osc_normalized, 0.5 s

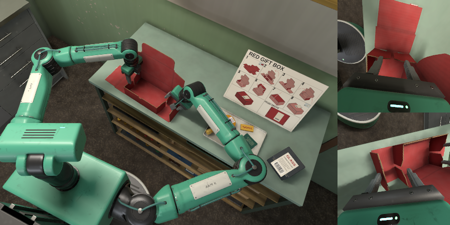R 585 -151 77, 8 44 -89, 18 87 45, 75. L 634 94 82, 2 1 -100, 99 -17 2, 62. Base. Camera 32 -319 1060, 44 15 -88, 41 -91 5

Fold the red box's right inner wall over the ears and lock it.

[-0.003, 0.000, -0.001, 0.000, 0.000, 0.000, -0.36, 0.000, 0.000, 0.029, 0.001, -0.004, 0.001, -0.13, 0.000, 0.000, 0.000]
